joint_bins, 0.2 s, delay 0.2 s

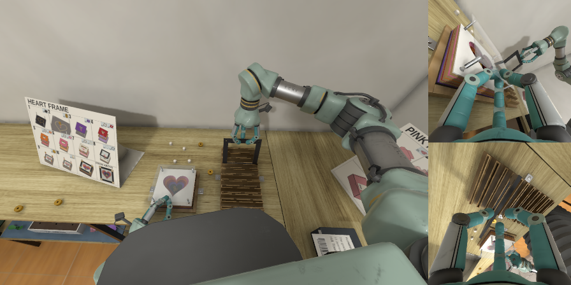R joints 75 36 -76 91 -138 119 24, 515 -202 165, -10 3 -99, -97 21 10, 24, tips 0 -20 147, 17 10 146, -17 10 147. L joints -27 15 -7 111 -67 32 -121, 361 111 76, 79 -61 4, -4 2 100, 0, tips 0 7 146, 5 -5 146, -5 -5 146. Torso joints 388. Base. Camera 100 -14 669, 64 -11 -76, -17 -98 0

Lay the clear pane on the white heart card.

128 128 128 128 128 128 128 43 128 128 128 128 128 128 128 128 128 128 128 128 128 128 128 128 49 128 128 128 128 128 128 128 128 128 128 128 128 128
